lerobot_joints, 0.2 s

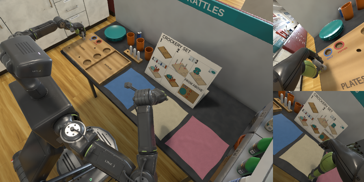R joints 82 74 -56 125 -100 85 -140, 417 -286 1002, -1 0 -100, 99 17 -1, 96, tips 15 -12 123, 21 106 124, 4 106 125, -13 107 122, -28 104 102. L joints 16 86 -18 82 84 -41 2, 485 594 869, 15 4 -99, -98 -14 -15, 3, tips 20 -39 123, 27 -58 126, 4 -57 124, -10 -44 55, -22 -42 50. Torso joints 324. Base. Camera 68 -571 1753, 37 44 -82, 76 -65 0
{"right_j1.pos": 82.0, "right_j2.pos": 73.9, "right_j3.pos": -55.7, "right_j4.pos": 124.7, "right_j5.pos": -100.0, "right_j6.pos": 85.3, "right_j7.pos": -140.3, "right_grip.pos": 100, "right_thumb_x.pos": 14.9, "right_thumb_y.pos": -12.0, "right_thumb_z.pos": 123.1, "right_index_x.pos": 21.1, "right_index_y.pos": 105.7, "right_index_z.pos": 124.2, "right_middle_x.pos": 4.0, "right_middle_y.pos": 106.3, "right_middle_z.pos": 125.3, "right_ring_x.pos": -12.5, "right_ring_y.pos": 106.7, "right_ring_z.pos": 121.6, "right_little_x.pos": -28.2, "right_little_y.pos": 104.4, "right_little_z.pos": 102.2, "left_j1.pos": 15.8, "left_j2.pos": 86.1, "left_j3.pos": -18.3, "left_j4.pos": 82.0, "left_j5.pos": 84.2, "left_j6.pos": -41.5, "left_j7.pos": 2.2, "left_grip.pos": 4, "left_thumb_x.pos": 19.6, "left_thumb_y.pos": -39.0, "left_thumb_z.pos": 122.7, "left_index_x.pos": 27.0, "left_index_y.pos": -57.7, "left_index_z.pos": 125.9, "left_middle_x.pos": 4.1, "left_middle_y.pos": -57.1, "left_middle_z.pos": 124.4, "left_ring_x.pos": -10.0, "left_ring_y.pos": -43.7, "left_ring_z.pos": 55.4, "left_little_x.pos": -21.9, "left_little_y.pos": -41.6, "left_little_z.pos": 50.5, "t1.pos": 324.4, "forward.pos": 0.0, "left.pos": 0.0, "turn_left.pos": 0.0}

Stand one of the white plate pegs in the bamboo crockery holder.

{"right_j1.pos": 82.1, "right_j2.pos": 73.4, "right_j3.pos": -55.7, "right_j4.pos": 124.5, "right_j5.pos": -100.1, "right_j6.pos": 85.5, "right_j7.pos": -140.3, "right_grip.pos": 100, "right_thumb_x.pos": 14.9, "right_thumb_y.pos": -12.0, "right_thumb_z.pos": 123.1, "right_index_x.pos": 21.1, "right_index_y.pos": 105.6, "right_index_z.pos": 124.2, "right_middle_x.pos": 3.9, "right_middle_y.pos": 106.3, "right_middle_z.pos": 125.3, "right_ring_x.pos": -12.6, "right_ring_y.pos": 106.7, "right_ring_z.pos": 121.6, "right_little_x.pos": -28.2, "right_little_y.pos": 104.3, "right_little_z.pos": 102.2, "left_j1.pos": 15.3, "left_j2.pos": 84.6, "left_j3.pos": -19.0, "left_j4.pos": 81.2, "left_j5.pos": 83.6, "left_j6.pos": -41.3, "left_j7.pos": 1.6, "left_grip.pos": 0, "left_thumb_x.pos": 18.5, "left_thumb_y.pos": -64.6, "left_thumb_z.pos": 110.7, "left_index_x.pos": 20.8, "left_index_y.pos": -40.4, "left_index_z.pos": 118.7, "left_middle_x.pos": 5.0, "left_middle_y.pos": -42.4, "left_middle_z.pos": 117.0, "left_ring_x.pos": -10.2, "left_ring_y.pos": -43.6, "left_ring_z.pos": 55.5, "left_little_x.pos": -21.2, "left_little_y.pos": -40.8, "left_little_z.pos": 51.3, "t1.pos": 323.9, "forward.pos": 0.1, "left.pos": 0.0, "turn_left.pos": 0.0}
